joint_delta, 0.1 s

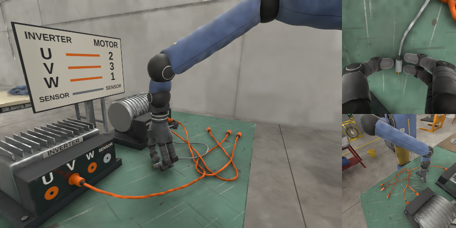R joints 109 20 -127 98 -58 13 -4, 786 -76 9, 0 0 -100, -99 17 -1, 22, tips 0 -24 157, 15 21 159, -15 21 159. Torso joints 618. Base. Camera 360 299 389, 67 -68 -30, -71 -70 1

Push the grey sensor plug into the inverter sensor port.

R495498495498507494501499t500500501i500501501m500501501 B500500500
